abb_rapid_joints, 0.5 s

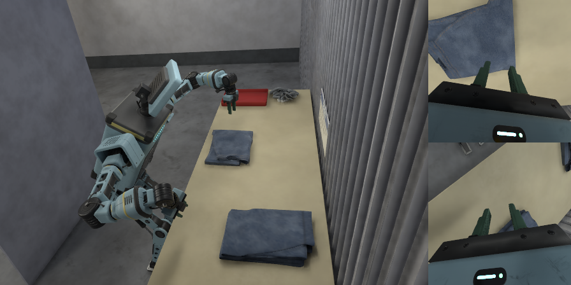R joints 46 83 0 104 115 -94 39, 419 -437 168, 7 49 -87, 32 81 49, 40. L joints 145 64 -102 96 102 -100 11, 501 403 210, 0 0 -100, 36 93 0, 40. Torso joints 364. Base. Camera 854 -1343 1127, -23 81 -54, 97 21 -10
T_ROB_R: MoveAbsJ [45.5,83.2,-0.4,103.6,114.7,-93.6,39.0], vmax, fine, tool0;
T_ROB_R: g_MoveTo 40.2;
T_ROB_L: MoveAbsJ [145.4,64.0,-102.2,96.4,102.0,-99.5,10.9], vmax, fine, tool0;
T_ROB_L: g_MoveTo 39.8;
Set_torso [363.8];
Set_base [0.0,0.0,0.0];

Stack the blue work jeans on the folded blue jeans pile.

T_ROB_R: MoveAbsJ [67.5,73.4,-21.6,104.0,115.0,-93.3,42.7], vmax, fine, tool0;
T_ROB_L: MoveAbsJ [145.5,64.0,-102.2,96.4,102.0,-99.6,10.8], vmax, fine, tool0;
Set_base [0.0,-0.1,0.0];
